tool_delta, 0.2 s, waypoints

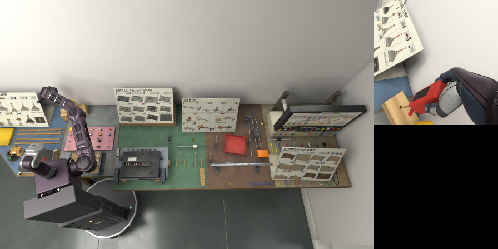R -921 1429 900, 4 100 4, -56 -1 83, 36, tips 11 14 104, 18 62 105, 3 63 105, -11 64 102, -24 59 92. Base. Camera 2472, 1 90 43, 100 -1 0

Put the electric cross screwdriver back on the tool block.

R501500501500500506485t501536487i499482495m501489497r500495499l500500500 B500500500
